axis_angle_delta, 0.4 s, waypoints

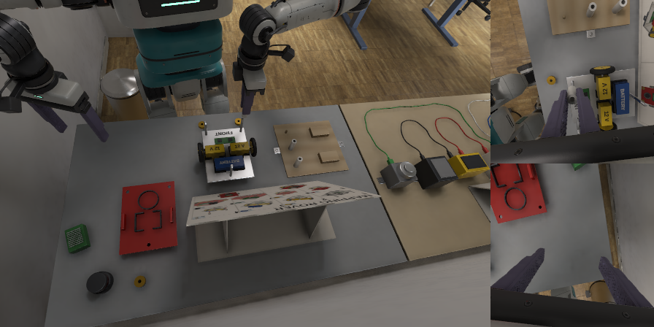R 340 -330 183, 0 0 -100, -54 -84 0, 102. L 375 113 167, 0 1 -100, 98 -18 0, 16. Base. Camera 813 -123 736, -40 25 -88, 37 93 10

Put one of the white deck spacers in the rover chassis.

right position: 0.0 0.0 0.0; rotation: 1.00 -0.08 -0.03 0.1
left position: -0.1 -0.5 -0.1; rotation: -0.33 0.37 -0.87 0.7; gripper: 0.1
base: 0.0 0.0 0.0
